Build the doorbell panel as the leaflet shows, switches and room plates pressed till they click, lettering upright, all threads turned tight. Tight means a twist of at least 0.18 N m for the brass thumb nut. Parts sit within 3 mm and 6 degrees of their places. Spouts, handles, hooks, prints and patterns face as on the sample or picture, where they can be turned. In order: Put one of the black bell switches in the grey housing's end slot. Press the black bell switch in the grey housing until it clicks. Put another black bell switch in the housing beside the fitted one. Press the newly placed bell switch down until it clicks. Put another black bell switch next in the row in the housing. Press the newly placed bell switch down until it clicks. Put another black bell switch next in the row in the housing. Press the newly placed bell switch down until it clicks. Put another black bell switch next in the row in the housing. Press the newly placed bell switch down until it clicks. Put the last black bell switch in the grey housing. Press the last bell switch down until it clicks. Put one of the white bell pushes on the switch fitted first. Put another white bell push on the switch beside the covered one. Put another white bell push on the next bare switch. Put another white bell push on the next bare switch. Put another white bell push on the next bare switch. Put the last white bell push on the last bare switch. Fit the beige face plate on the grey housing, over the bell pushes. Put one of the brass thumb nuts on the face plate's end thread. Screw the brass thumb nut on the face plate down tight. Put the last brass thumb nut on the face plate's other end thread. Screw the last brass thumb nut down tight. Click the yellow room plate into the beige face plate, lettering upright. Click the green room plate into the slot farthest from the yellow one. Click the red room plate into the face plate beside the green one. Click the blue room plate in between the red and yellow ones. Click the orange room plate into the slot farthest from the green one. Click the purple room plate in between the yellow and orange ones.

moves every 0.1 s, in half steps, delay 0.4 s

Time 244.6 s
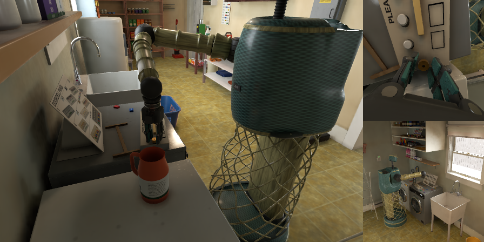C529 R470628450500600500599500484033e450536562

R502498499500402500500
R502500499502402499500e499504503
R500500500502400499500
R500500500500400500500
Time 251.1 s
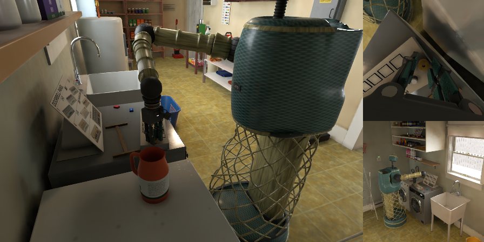C529 R470628450500600500440500420033e450535562

R502500499500400500500
R500502500499400498500
R500500500499400498500e501504502
R500498500500400500500
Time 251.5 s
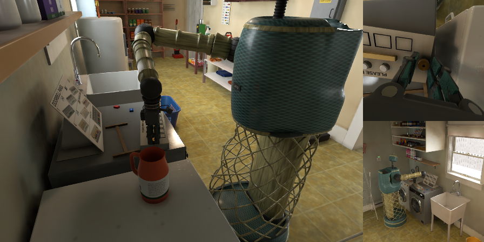C529 R470628450500600500521500402033e450536562

R502500499500400500500
R501500497500400500500e499504503
R500500500500400500500
R500500500500400500500
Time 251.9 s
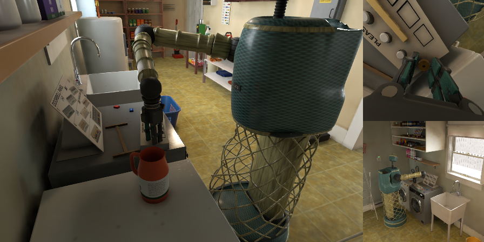C529 R470628450500600500577500436033e450536562

R500498500500400500500e500502500
R502498499500400500500
R502500499500400500500
R500500500500402500500e500504500
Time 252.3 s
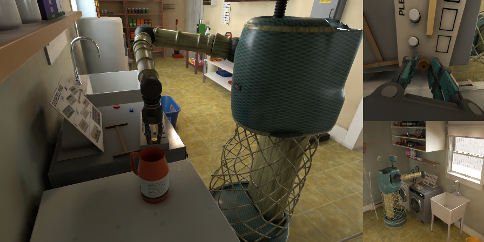C529 R470628450500600500600500506033e450537562

R500500500502402499500
R500500500502400499500
R499500498500398500500e500504500
R502500499500400500500
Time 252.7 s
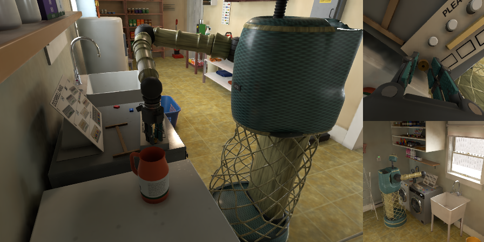C529 R470628450500600500568500573033e450536562

R502500499500400500500
R500498500500400500500e500504500
R500500500500406500500
R500500500500442500500
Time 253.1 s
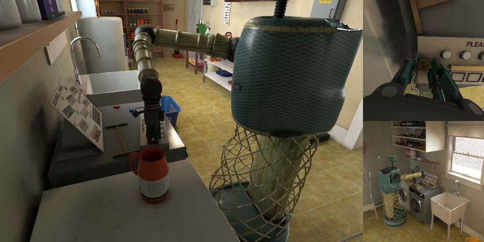C529 R470629450500600500490500599033e450537562

hold
hold
hold
R500500500500500500485
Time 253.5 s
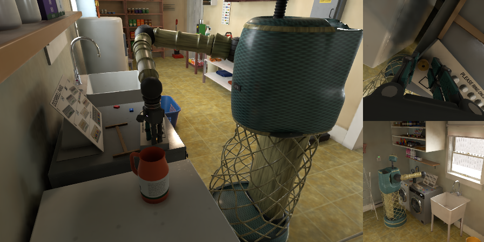C529 R470628450500600500433500574033e450537562

hold
hold
hold
R502502499500524500500
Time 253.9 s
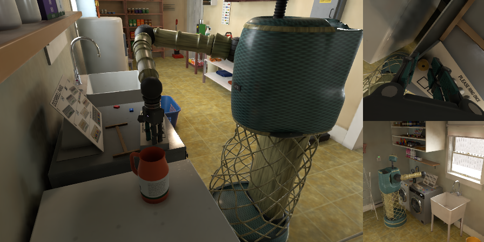C529 R470628450500600500432500574033e450537562

R502502499500564500496
R502502499500590500500e499506498
R500502500500598500500
R500502500500598500500
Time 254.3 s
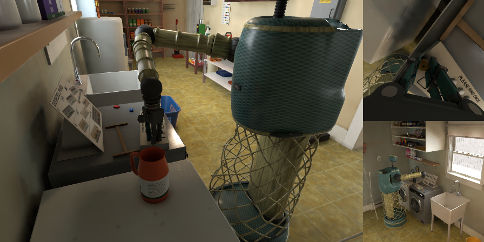C529 R470628450500600500434500575021e450537562

R500500500500600500500
R500500500500600500500e500504500
R500500500500600500500
R500500500500598500500
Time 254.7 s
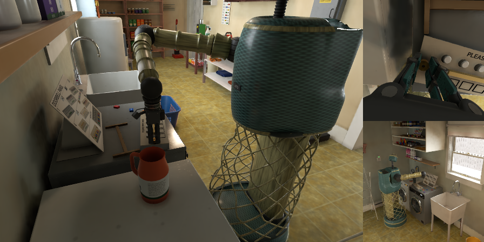C529 R470628450500600500495500600021e450537562

R499500498500600500500e500500500
R499500498500600500500
R500500500500600500500
R502500499500600500500e500502500
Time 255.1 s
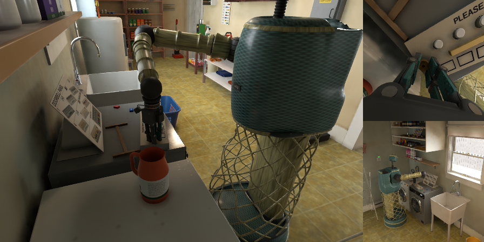C529 R470628450500600500565500576021e450537562

R502500499501600502500
R500500500501600502500e499504498
R500500500501600502500
R500500500501600502500
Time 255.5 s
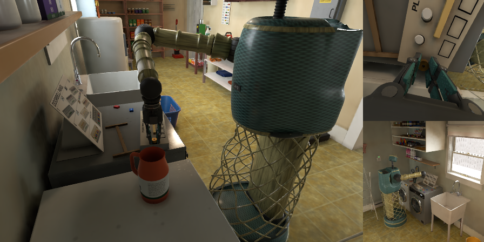C529 R470628450500600500600500502021e450537562

R500500500501600502500
R500500500501598502500e500498500
R500500500501600502500
R500500500500600500500
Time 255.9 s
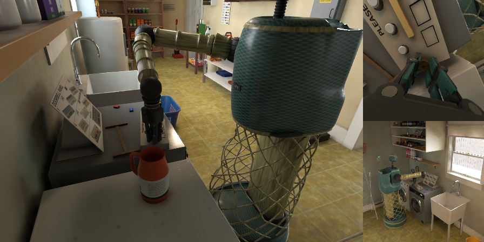C529 R470628450500600500579500439021e450537562

R500500500500600500500e500500500
R500500500500600500500
R500500500500600500500e500502500
R500500500500598500500
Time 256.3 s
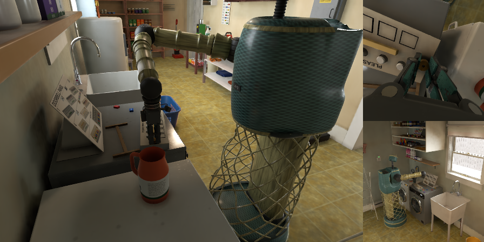C529 R470628450500600500516500401021e450536562

R500500500500598500500
R502500499500590500500e500498500
R502500499502554499500
hold
